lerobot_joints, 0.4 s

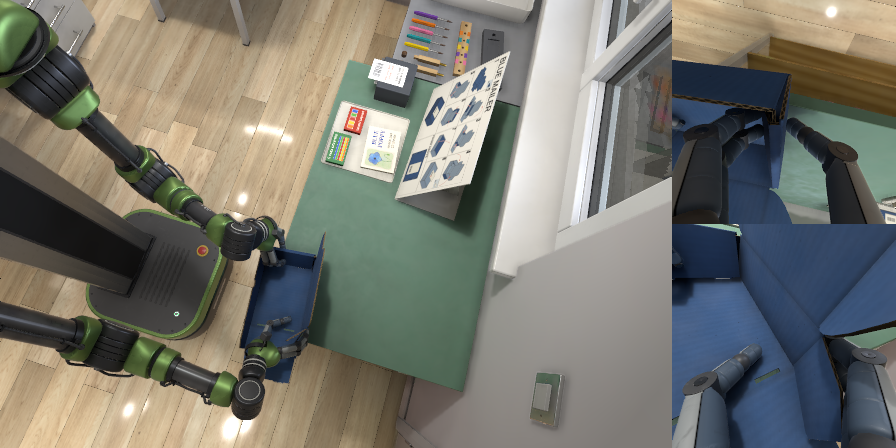R joints 3 24 67 53 -105 -7, 653 -62 788, 48 74 -47, 87 -34 35, 49, tips 0 -33 146, 12 32 147, -12 32 146. L joints -20 9 105 -39 -108 -72, 546 128 795, 34 -9 -94, -8 99 -13, 23, tips 0 10 146, 12 -32 147, -12 -29 147. Torso joints 534. Base. Camera 738 -102 1995, -5 28 -96, 95 29 3
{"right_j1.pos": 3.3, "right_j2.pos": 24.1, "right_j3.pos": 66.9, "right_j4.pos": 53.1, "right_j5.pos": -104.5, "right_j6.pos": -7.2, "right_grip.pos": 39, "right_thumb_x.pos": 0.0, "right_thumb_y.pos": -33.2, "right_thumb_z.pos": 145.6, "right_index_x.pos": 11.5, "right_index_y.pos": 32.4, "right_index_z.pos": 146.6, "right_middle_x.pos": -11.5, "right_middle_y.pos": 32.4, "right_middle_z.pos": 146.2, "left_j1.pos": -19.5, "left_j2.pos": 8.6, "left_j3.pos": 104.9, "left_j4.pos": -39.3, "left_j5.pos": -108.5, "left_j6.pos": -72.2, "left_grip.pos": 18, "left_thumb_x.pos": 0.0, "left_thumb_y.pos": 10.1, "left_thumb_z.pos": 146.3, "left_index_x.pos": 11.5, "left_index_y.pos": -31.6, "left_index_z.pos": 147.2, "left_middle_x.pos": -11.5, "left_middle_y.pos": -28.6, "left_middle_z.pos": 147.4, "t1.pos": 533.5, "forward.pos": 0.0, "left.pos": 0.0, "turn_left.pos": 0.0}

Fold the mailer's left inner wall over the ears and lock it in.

{"right_j1.pos": 2.7, "right_j2.pos": 23.4, "right_j3.pos": 65.9, "right_j4.pos": 50.9, "right_j5.pos": -102.5, "right_j6.pos": -8.2, "right_grip.pos": 58, "right_thumb_x.pos": 0.0, "right_thumb_y.pos": -58.3, "right_thumb_z.pos": 145.5, "right_index_x.pos": 11.5, "right_index_y.pos": 32.7, "right_index_z.pos": 146.6, "right_middle_x.pos": -11.5, "right_middle_y.pos": 32.4, "right_middle_z.pos": 147.2, "left_j1.pos": -19.5, "left_j2.pos": 8.8, "left_j3.pos": 104.8, "left_j4.pos": -39.3, "left_j5.pos": -108.5, "left_j6.pos": -72.3, "left_grip.pos": 0, "left_thumb_x.pos": 0.0, "left_thumb_y.pos": -15.4, "left_thumb_z.pos": 130.6, "left_index_x.pos": 11.5, "left_index_y.pos": -7.4, "left_index_z.pos": 140.1, "left_middle_x.pos": -11.5, "left_middle_y.pos": -3.7, "left_middle_z.pos": 139.6, "t1.pos": 532.2, "forward.pos": 0.2, "left.pos": -0.1, "turn_left.pos": 0.0}
